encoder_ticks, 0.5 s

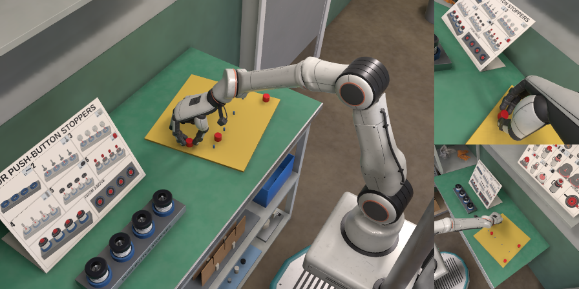R joints 4 19 105 33 31 -68, 698 43 38, 4 2 -100, 92 40 4, 18, tips 22 46 176, 34 84 178, 9 85 178, -14 57 88, -30 57 79. Torso joints 373. Base. Camera 15 884 1201, 38 -56 -74, -83 -56 0
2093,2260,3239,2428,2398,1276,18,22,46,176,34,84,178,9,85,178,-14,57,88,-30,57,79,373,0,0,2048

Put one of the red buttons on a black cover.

2072,2208,3204,2302,2467,1392,3,22,55,174,34,81,177,9,81,176,-14,59,80,-30,59,73,373,0,0,2048
